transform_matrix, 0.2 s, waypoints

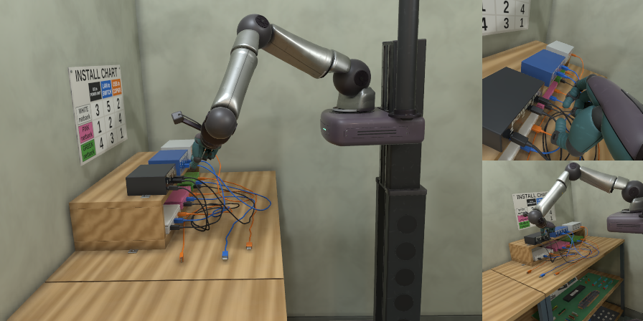R 548 212 208, 42 -26 -87, 3 -95 30, 8, tips 17 30 106, 18 64 108, 6 43 74, -10 40 63, -22 40 57. Base. Camera 341 1432 496, 5 -97 -22, -100 -4 -5
matrix: 0.906 0.026 0.423 0.548 0.148 -0.955 -0.258 0.212 0.397 0.296 -0.869 0.208; gripper: 0.008; thumb: 0.017 0.030 0.106; index: 0.018 0.064 0.108; middle: 0.006 0.043 0.074; ring: -0.010 0.040 0.063; little: -0.022 0.040 0.057
base: 0.000 0.000 0.000

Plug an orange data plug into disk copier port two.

matrix: 0.869 0.234 0.436 0.537 0.325 -0.934 -0.147 0.235 0.373 0.269 -0.888 0.211; gripper: 0.009; index: 0.018 0.064 0.107; ring: -0.010 0.040 0.065; little: -0.021 0.040 0.059
